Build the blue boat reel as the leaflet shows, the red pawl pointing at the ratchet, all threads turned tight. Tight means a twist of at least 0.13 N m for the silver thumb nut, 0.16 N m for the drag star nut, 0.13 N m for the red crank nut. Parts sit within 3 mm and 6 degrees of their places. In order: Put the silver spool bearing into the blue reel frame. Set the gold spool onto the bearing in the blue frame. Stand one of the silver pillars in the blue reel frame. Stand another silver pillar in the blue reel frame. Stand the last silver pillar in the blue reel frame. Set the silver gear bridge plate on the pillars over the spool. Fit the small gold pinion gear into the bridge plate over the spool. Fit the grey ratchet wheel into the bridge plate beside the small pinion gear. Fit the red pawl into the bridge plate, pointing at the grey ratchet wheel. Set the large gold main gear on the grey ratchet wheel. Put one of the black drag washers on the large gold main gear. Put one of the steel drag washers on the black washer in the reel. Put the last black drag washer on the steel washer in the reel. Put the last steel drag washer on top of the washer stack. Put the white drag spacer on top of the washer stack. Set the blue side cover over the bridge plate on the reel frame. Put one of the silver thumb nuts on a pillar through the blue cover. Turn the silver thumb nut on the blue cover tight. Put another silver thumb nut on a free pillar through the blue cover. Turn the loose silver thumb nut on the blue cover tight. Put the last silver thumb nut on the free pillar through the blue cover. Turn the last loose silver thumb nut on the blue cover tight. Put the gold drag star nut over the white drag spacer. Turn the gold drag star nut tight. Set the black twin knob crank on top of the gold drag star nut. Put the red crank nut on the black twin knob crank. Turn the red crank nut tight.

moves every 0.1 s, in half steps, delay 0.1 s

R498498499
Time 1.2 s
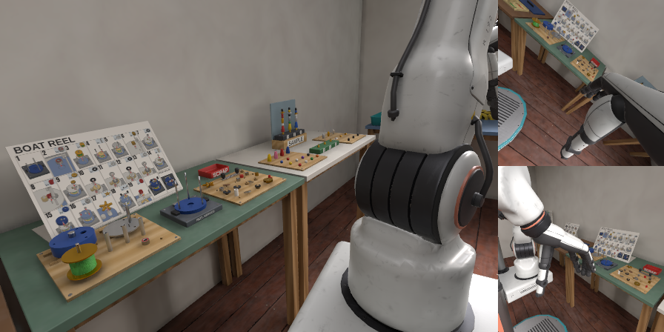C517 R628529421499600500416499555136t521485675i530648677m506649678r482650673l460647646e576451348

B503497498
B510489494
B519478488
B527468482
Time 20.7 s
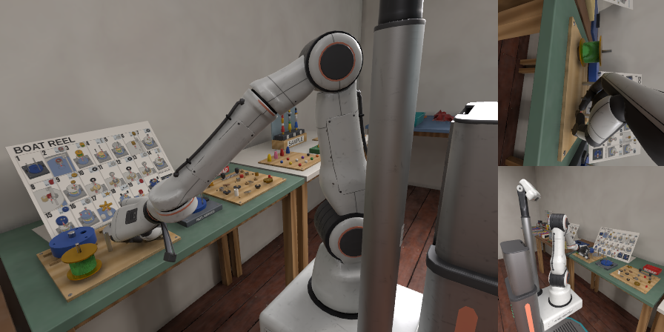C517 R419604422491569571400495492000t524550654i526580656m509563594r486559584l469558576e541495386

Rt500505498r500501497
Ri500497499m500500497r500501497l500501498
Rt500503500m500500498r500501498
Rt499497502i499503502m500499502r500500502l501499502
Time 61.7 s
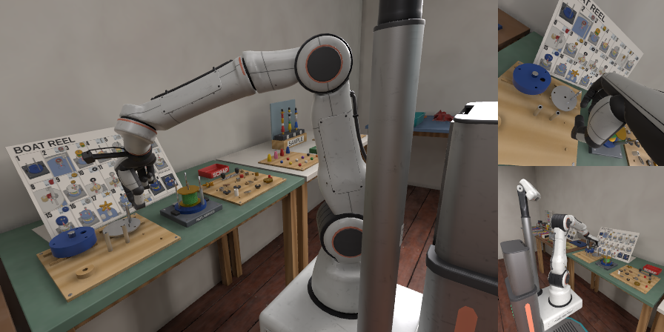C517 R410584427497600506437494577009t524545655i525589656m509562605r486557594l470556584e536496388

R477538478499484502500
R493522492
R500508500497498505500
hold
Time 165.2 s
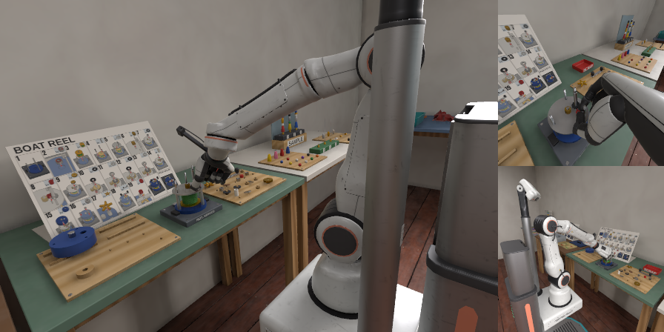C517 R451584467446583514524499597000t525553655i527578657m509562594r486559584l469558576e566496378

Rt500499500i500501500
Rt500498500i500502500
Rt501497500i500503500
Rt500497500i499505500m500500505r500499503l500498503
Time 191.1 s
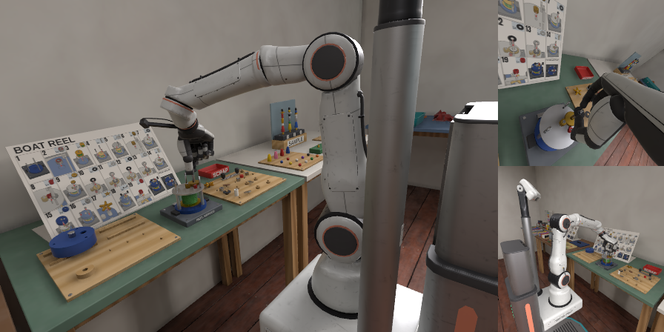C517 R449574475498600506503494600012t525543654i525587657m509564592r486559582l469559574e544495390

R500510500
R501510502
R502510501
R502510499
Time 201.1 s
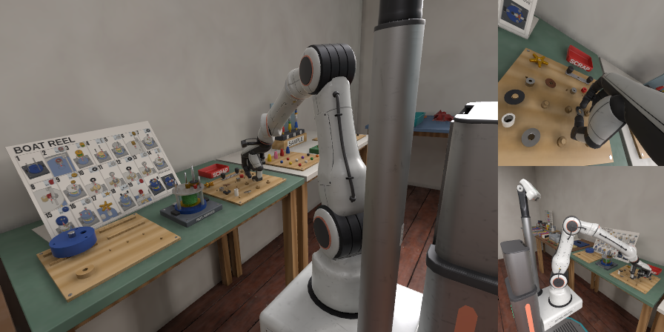C517 R498603526498600503452497588010t525544655i525587657m509562596r486559585l469557577e546497407

R512504498501472502500
R513506500501470502500
R506508500501484502500
R502510499t500503499l501500500
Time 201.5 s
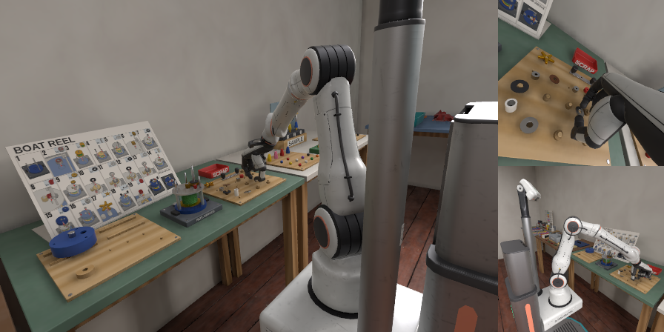C517 R500605526497600503438496578010t525544655i525587657m509562596r486559585l469557577e546498410

R501510498t500504499i501496498
R501508498500500500500m500500499r500500499l501501499
hold
R499500498t500502500i500497499
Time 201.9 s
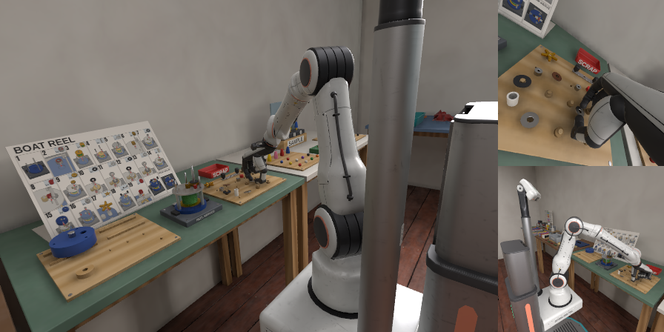C517 R500607526497600503438496578009t525544655i525587657m509562595r486559585l469558577e546498411

Rt500501500i500499500m500500501r500500501l500499501
Rt500499500i500501500m500500501
Rt500498500i500502500
Rt500497500i500502500
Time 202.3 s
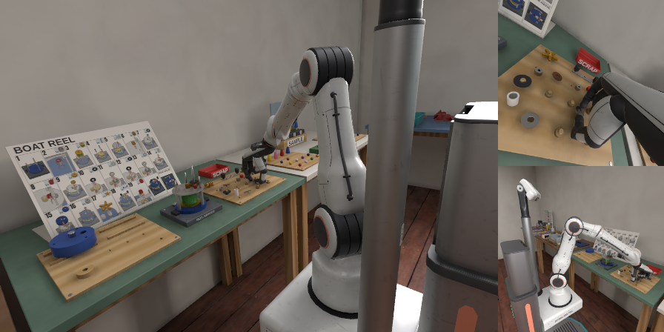C517 R500607526497600503438496578010t525544655i525588658m509562596r486559585l469557577e546498411

Rt500496500i499504500m500500501r500500501l500500501
Ri500505499m500500505r500500503l500500502
Ri500504499m500500507l501499505
Rm500500507r500500503l501498504
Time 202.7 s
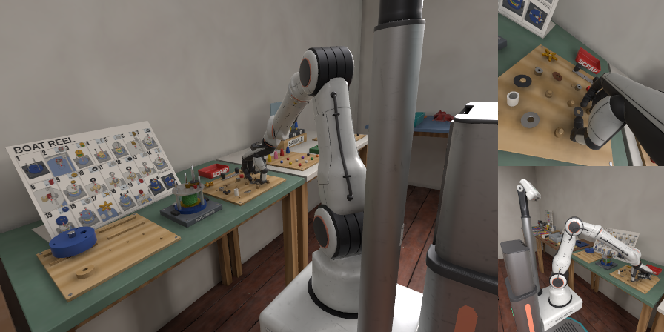C517 R500607526497600503438496578016t524540655i524593657m509562599r486559587l469557579e546498411

Rr500500503l501499504
Ri500499500m500500502r500500503
Rm500500501r500500503
Rm500500501r500499502l500500501
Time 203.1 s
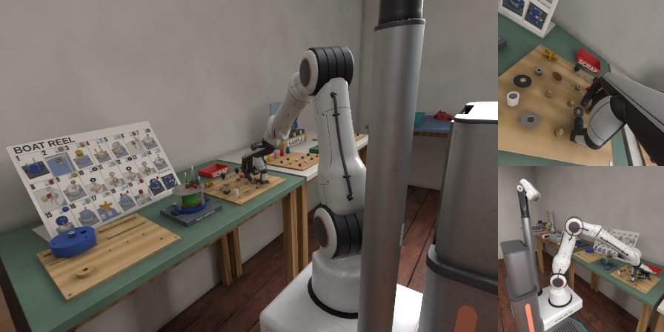C517 R500607526497600503438496578017t524539655i525594657m509562604r486559592l470555584e546498411

hold
Rr500499501
Rr500499501
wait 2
R498500499
R496502499
hold
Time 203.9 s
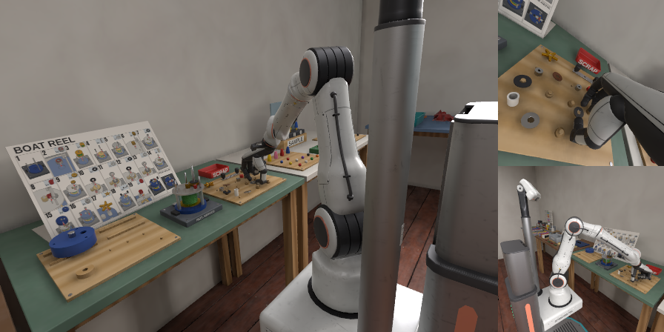C517 R499607526497600503438496578017t524539655i525593657m509562605r486557594l469555585e546498411

hold
Rt500503500i500497500
Rt500505500i500495500
Ri500495500
Rt500503500i501495500
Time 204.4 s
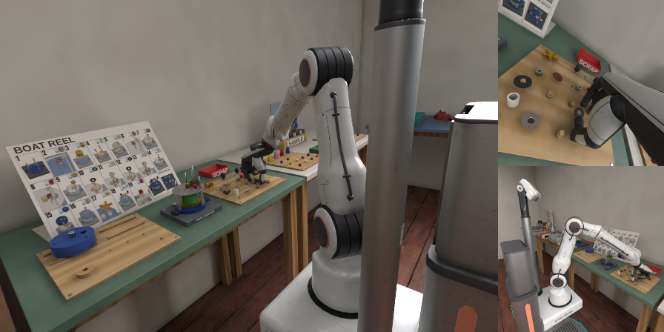C517 R499607526497600502438496578012t524543655i525590657m509562605r486557594l469555585e546498411

R499500498t500502500i501495500
Rt500502500i501495500
Rt500499499i500498499
Rt500502498i500497497m500500497r500500497l501501497
Rm500500495r500500496l501501496
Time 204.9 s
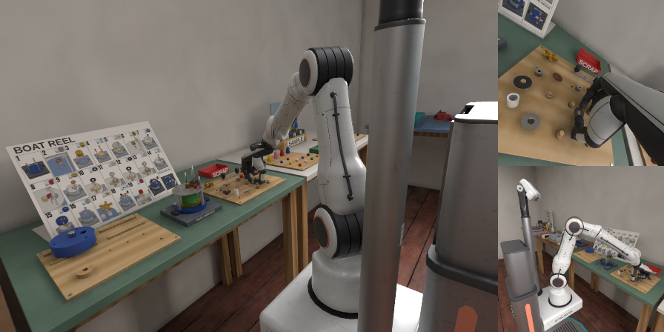C517 R499607526497600503438496578010t524543655i525586657m509562605r486557594l469555584e546498411

Rt500505499i500495499r500500496
R502500499i501495499m500500495r500500496l501501496
Rm500500496r500500496
Rm500500496r500500496l500501497
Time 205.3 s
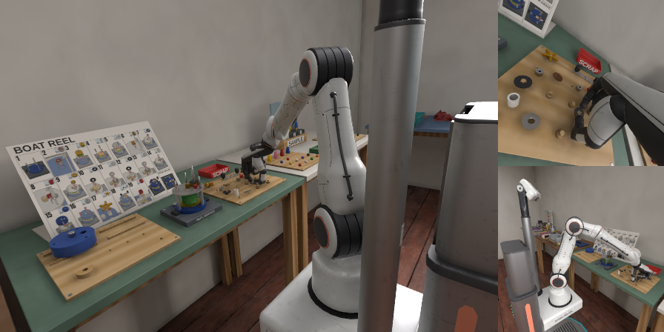C517 R499607526497600503438496578010t524543655i525586657m509562598r486557588l470557579e546498411

Rt500504499m500500496r499501496l500501497
hold
R500496500m500501497r499501497l500501497
R500486500
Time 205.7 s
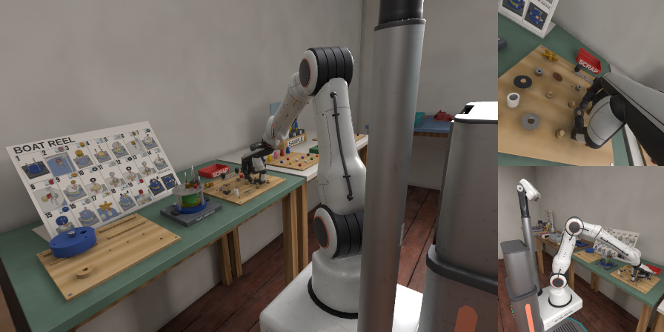C517 R499607526497600503438496578010t524543655i525586657m509562594r486558584l470558576e546498411

R499472496m500501498r500502498
R492456488500504500500
R478446477500508500500
R463438461500514500500
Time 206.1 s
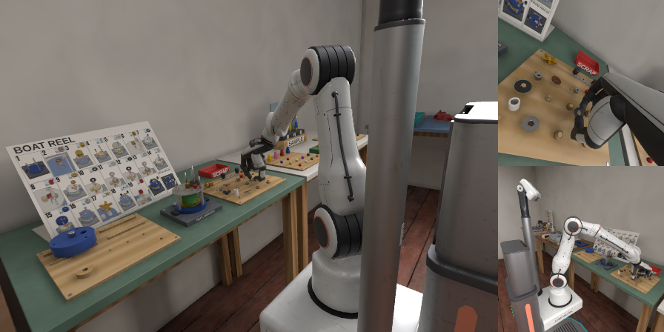C517 R498600524497600503439496579011t524543655i525586657m509563592r486559581l469559574e547497406

R448434447500520500500
R442434440500522500500
R440440439498522501500
R439444437498524501500
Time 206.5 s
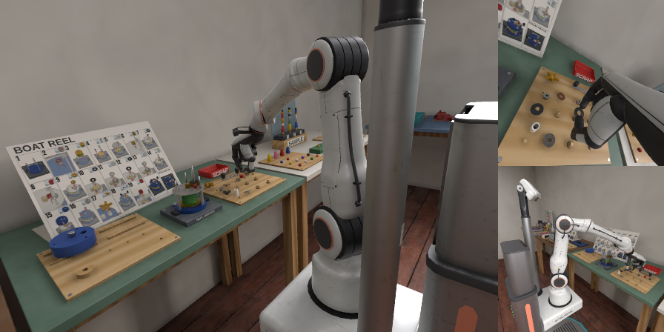C517 R487587513497600503452496588011t524543655i525586657m509563591r486560581l469559574e549495392

R437446437498524501500
R434446434498524501500
R434450432498526501500
R433452430498526501500
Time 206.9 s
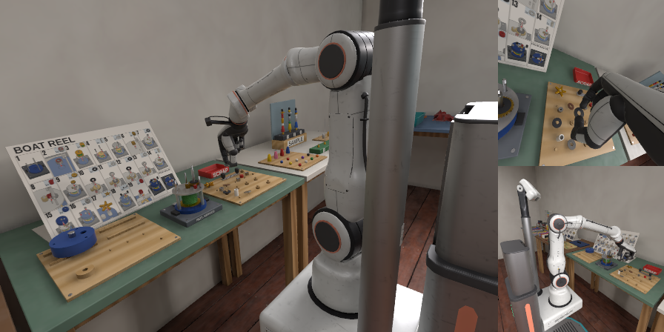C517 R473575499497600504469495595011t524543655i525586657m509563591r486560581l469559574e552495385

R431456431498526501500
R431460431498526501500
R429464430496526501500
R437478437496524501500
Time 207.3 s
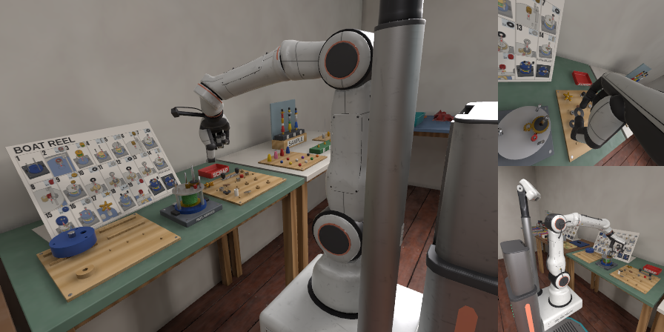C517 R459566485497600505489494599011t524543655i525586657m509563591r486560581l469559574e550495387

R448492447496520501500
R466508462496512501500
R484518482496506499500
R496518493
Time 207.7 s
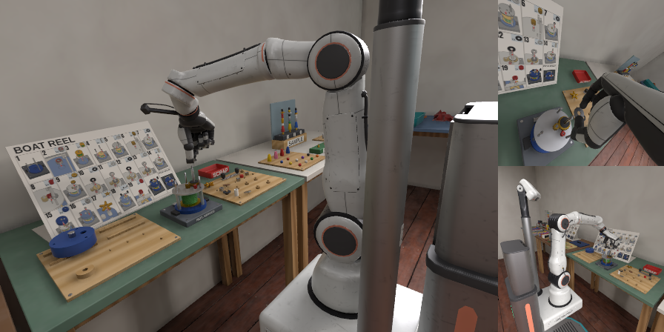C517 R449565475497600505502495600011t524543655i525586657m509563591r486560581l469559574e546495389

hold
R502500499
hold
hold
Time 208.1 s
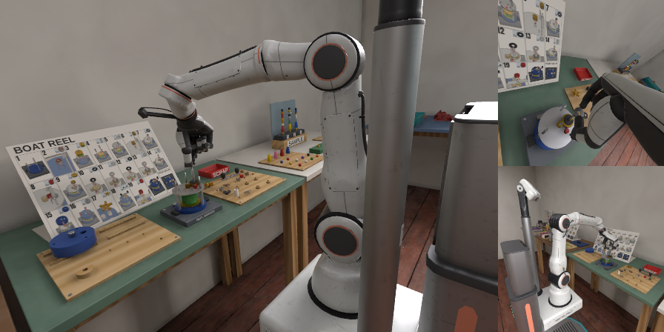C517 R448566474497600504503496600011t524543655i525586657m509563591r486560581l469559574e545495390

Rt501505498
hold
hold
hold
